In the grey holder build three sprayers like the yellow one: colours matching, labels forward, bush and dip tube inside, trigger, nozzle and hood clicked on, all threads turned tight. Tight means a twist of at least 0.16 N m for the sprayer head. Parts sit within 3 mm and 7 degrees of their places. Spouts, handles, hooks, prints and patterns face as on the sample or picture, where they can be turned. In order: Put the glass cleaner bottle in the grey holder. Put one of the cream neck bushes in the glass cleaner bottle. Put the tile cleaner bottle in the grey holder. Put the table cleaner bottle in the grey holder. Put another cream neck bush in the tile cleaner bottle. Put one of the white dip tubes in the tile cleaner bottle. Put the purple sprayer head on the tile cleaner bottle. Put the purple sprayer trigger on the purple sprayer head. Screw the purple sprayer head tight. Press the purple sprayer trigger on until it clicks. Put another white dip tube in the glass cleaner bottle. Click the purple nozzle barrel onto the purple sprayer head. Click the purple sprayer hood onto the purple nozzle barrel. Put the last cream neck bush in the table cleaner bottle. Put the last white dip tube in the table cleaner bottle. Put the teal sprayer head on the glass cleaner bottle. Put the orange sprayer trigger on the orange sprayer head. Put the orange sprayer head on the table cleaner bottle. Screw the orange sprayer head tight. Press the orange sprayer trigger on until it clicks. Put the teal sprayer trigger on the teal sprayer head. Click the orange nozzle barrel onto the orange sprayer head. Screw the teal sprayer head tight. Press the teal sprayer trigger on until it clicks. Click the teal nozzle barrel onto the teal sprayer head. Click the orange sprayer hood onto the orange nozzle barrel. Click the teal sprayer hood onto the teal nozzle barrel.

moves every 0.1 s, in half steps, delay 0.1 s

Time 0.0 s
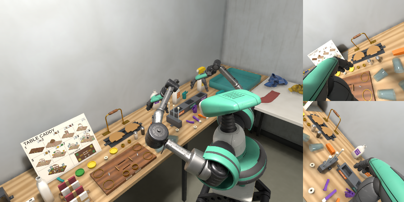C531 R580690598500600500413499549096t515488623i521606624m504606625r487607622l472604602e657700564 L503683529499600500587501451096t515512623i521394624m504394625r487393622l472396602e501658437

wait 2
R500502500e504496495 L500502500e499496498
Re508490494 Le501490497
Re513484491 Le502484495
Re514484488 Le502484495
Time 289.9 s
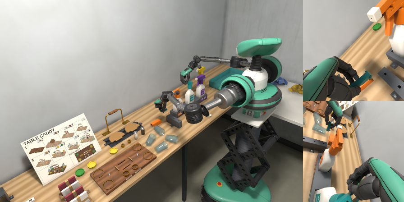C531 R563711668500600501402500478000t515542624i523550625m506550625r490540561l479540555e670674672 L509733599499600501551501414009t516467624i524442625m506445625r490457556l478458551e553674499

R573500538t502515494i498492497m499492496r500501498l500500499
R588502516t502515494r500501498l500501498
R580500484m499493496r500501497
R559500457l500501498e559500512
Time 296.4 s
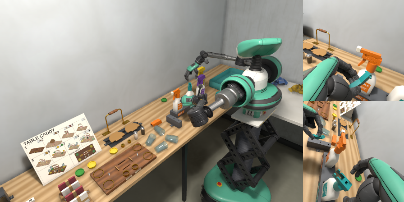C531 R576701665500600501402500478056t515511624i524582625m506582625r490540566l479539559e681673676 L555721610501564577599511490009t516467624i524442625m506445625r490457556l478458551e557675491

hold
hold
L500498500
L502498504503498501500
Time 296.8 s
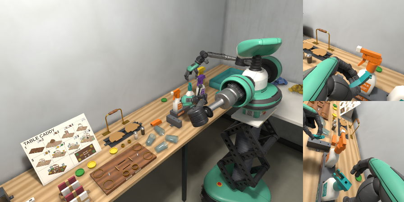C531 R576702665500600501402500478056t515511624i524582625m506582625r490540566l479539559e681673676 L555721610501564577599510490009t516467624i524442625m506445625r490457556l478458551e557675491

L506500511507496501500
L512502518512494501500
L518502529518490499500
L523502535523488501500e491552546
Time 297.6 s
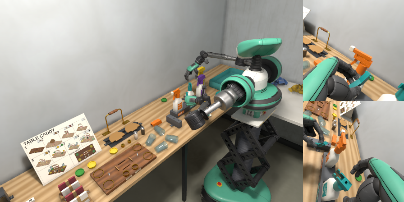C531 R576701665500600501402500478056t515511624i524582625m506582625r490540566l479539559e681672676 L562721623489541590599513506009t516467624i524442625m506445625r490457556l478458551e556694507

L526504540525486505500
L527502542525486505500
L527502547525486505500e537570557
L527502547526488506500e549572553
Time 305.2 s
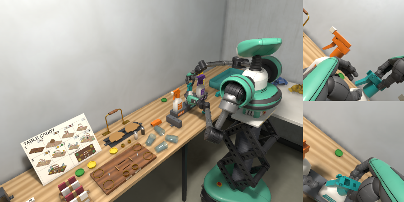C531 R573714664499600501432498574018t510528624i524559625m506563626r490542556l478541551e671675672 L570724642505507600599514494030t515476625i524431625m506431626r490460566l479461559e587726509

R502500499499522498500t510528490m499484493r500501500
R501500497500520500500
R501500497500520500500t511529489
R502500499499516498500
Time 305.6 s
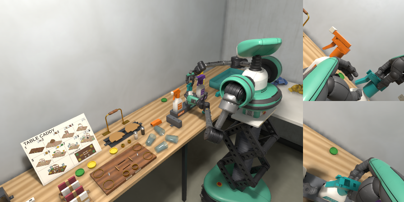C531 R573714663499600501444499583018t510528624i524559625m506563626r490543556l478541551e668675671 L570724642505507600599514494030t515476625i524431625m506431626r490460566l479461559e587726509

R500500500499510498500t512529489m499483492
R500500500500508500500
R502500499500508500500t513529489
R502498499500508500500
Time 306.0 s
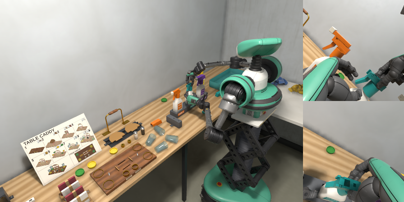C531 R573714664499600501449499586018t511528624i524559625m507563626r490543556l478541551e667675670 L570724642505507600599514494030t515476625i524431625m506431626r490460566l479461559e587726509

R501498497500508500500
R501498497500510500500t514529489i497488495
R502500499500510500500
R500500500499508498500
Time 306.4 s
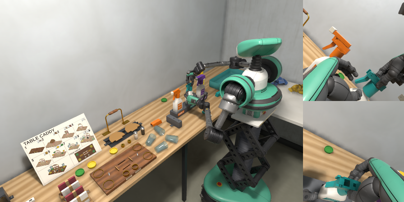C531 R573714663499600501453499588018t511528624i524559625m507563626r490543556l478541551e666675670 L570724642505507600599514494030t515476625i524431625m506431626r490460566l479461559e587726509

R500498500499508498500t515529488
R501498497498508501500
R501498497498510501500
R502498499500510500500
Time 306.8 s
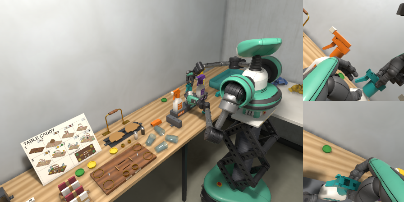C531 R573714663499600500457499590018t512528624i524559625m507563626r490543556l478541551e665675669 L570724642505507600599514494030t515476625i524431625m506431626r490460566l479461559e587726509

R502498499500498500500
hold
Rt515529488m498482492
hold
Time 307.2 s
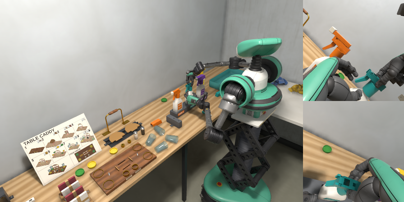C531 R573714663499600500456499590018t513528624i524560625m506563626r490543556l478541551e665675669 L570724642505507600599514494030t515476625i524431625m506431626r490460566l479461559e587726509

hold
Rt513524492i498490496m499486494
Rt505509498i499496499m500494498
Rt500499500i500501500m501500500
R502498499500504500500i500501500m500501500
Rt501499500i500502500m500502500
Rt501498500i500502500m499502500
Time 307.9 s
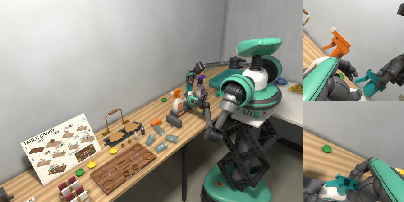C531 R573714663499600500457499590023t512526624i524561625m506566626r490543556l478541551e665675669 L570724642505507600599514494030t515476625i524431625m506431626r490460566l479461559e587726509

Rt501496500i500506500m500505500r500500501l500500501
Rt502495500i500508500m500506499r500498503l500499503
Rt502498500i500507500m500504499r500497504l501497504
Rr500497504l501498505
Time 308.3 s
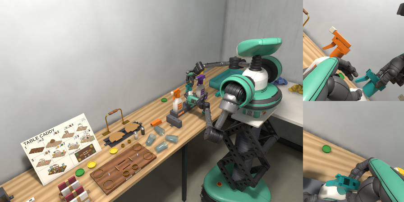C531 R573714663499600500457499590034t514521624i524569625m506571625r490541559l478540553e665675669 L570724642505507600599514494030t515476625i524431625m506431626r490460566l479461559e587726509

Rt501501500r500499506l500499503
Rl500500502
R500498500l500500502
R500482500r500500502
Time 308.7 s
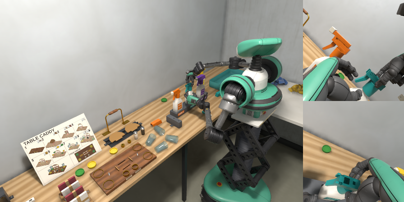C531 R573714663499600500457499590034t515522624i524570625m506571625r490540564l478539557e665675669 L570724642505507600599514494030t515476625i524431625m506431626r490460566l479461559e587726509

R497464499500498500500l501500502
R480462497500488500500r500500501
R461476496500476500500l501500502
R452494496500470500500l500500501
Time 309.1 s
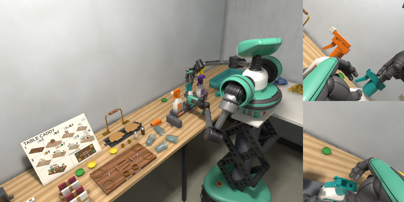C531 R570708663499600500452499588033t515522624i524570625m506571625r490540566l479539559e662672668 L570724642505507600599514494030t515476625i524431625m506431626r490460566l479461559e587726509

R456508499500472500500
R472522499500482500500
R490532498
R500538500
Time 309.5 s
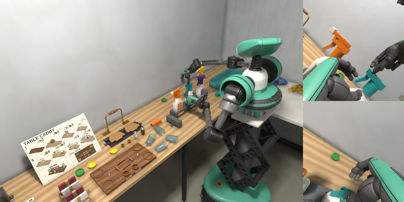C531 R562709662499600500438499578034t514522624i524570625m506571625r490540566l479539559e660673667 L570724642505507600599514494030t515476625i524431625m506431626r490460566l479461559e587726509

R502548504e505514502
R500550504t501500501
R502548508t501499502
R500532509
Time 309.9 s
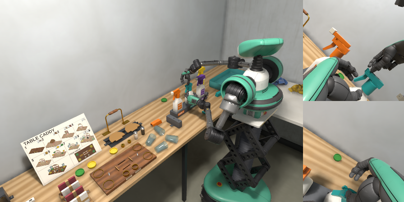C531 R563710661498600499438500578031t515525623i524570625m506571625r490540566l479539559e660673667 L571723641505507600599514494030t515476625i524431625m506431626r490460566l479461559e587726509

R500514509t501497503
R501500506t500497502
R502486504
R503484501
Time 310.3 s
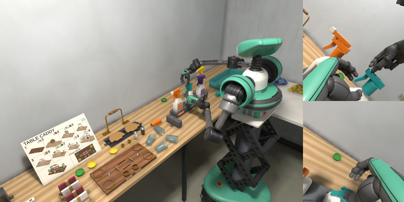C531 R563709663500600499438501578033t516522625i524570625m506571625r490540566l479539559e660672667 L570724642505507600599514494030t515476625i524431625m506431626r490460566l479461559e587726509

R502488499
Rt499501499
hold
hold
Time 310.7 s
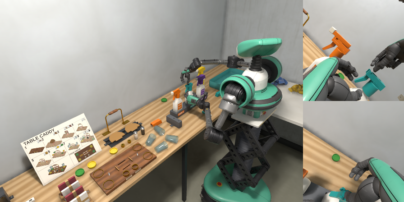C531 R563707662499600500438499579033t515523625i524570625m506571625r490540566l479539559e660672667 L570723642505507600599514494030t515476625i524431625m506431626r490460566l479461559e587726509

hold
hold
R501500502
hold
hold
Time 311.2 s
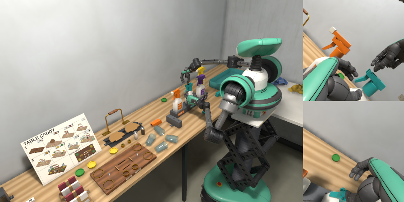C531 R563707663499600500438499579033t515523624i524570625m506571625r490540566l479539559e660672667 L570724642505507600599514494030t515476625i524431625m506431626r490460566l479461559e587726509

hold
R509488491502490499500t500495500i500506500m500505500 L495510482491504500500t500504500i500495500m500495500e499490478
R517474482502480499500t500493500i500507500m500506500 L490522460480508501500t500510500i500490500m500490500e496478450
R535470468502464499500 L480534433469514505500t500515500i500485500m500485500e484456424
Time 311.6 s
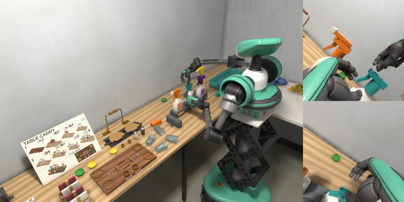C531 R564705661500600501433499574040t515520624i524575625m506575625r490540566l479539559e662671668 L569726638508514599599514490038t515479625i524426626m506427626r490460566l479461559e586724504

R549474456503450496500 L471542416459520508500e466430411
R557480449503442496500 L454540409451524510500e434392415
R558488448503438496500 L438534413448526512500e400350436
R557508449504436498500 L420524423444528514500
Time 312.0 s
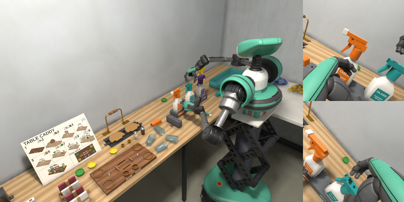C531 R575701651501600504410499543046t515516624i524577625m506577625r490540566l479539559e674671674 L560736619521546586594514470060t515491625i524415625m506415626r490460566l479461559e573702488

R552530454504436498500 L407514432445526516500
R542552464504444498500 L405506446452522517500
R534566470502452499500 L413500460461518516500
R529572473502458499500 L419500471466516516500
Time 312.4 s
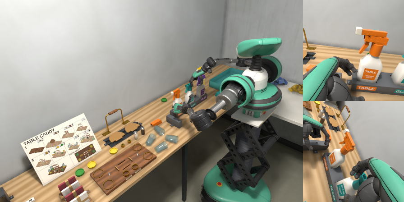C531 R584710644499600508400499503046t515516624i524577625m506577625r490540566l479539559e685676676 L542739607526575561586511451061t515491625i524415625m506415626r490460566l479461559e560675487

R525574475502460499500e532524501 L420506477464516517500
R525580475502458499500 L419512484465518519500
R528586476503456501500 L414518492463520520500
R532596471503450501500 L403528502459524524500
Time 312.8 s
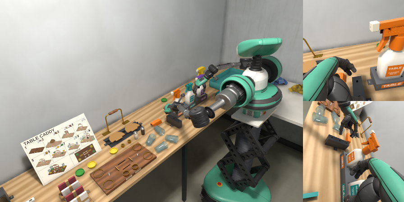C531 R590727638497599510404500472046t515516624i524577625m506577625r490540566l479539559e691682676 L523741602521591537579507439061t515491625i524415625m506415626r490460566l479461559e558676491

R534604470503446501500 L398536509457526530500
R534604470503446501500 L402542516461524530500
R530594475504452503500 L413542520467520527500
R524570481502464504500 L434532517474514523500
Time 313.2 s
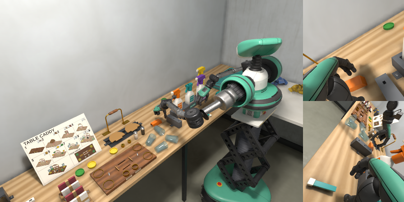C531 R596748632493599510421501439046t515516624i524577625m506577625r490540566l479539559e695689674 L503750604507599508566502425061t515491625i524415625m506415626r490460566l479461559e553688507

R516544487501476502500e501508497 L457520509484508517500
R509520495 L480510504492504511500
R503504496500496500500
hold
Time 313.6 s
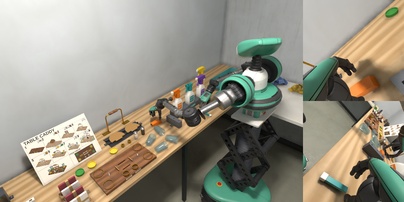C531 R598754631491599510428500430046t515516624i524577625m506577625r490540566l479539559e695690674 L496752605499600500563501422061t515491625i524415625m506415626r490460566l479461559e553690513

hold
hold
R497514504502500499500t500502500i500499500m500499500
R497530506t500508500i500493500m500494500
